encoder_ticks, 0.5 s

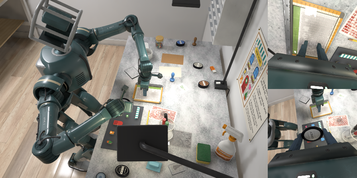R joints 103 70 -87 113 -47 71 -48, 392 -177 212, -1 70 -71, 100 0 0, 69. L joints 107 23 -118 97 -76 68 67, 460 87 27, 1 0 -100, 1 -100 0, 32. Torso joints 270. Base. Camera 590 -864 1086, -14 67 -73, 98 19 -2
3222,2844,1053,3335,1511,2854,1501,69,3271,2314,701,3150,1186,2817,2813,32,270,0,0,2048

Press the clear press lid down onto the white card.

3222,2844,1054,3334,1511,2854,1501,62,3274,2309,713,3116,1204,2839,2783,83,269,0,0,2048
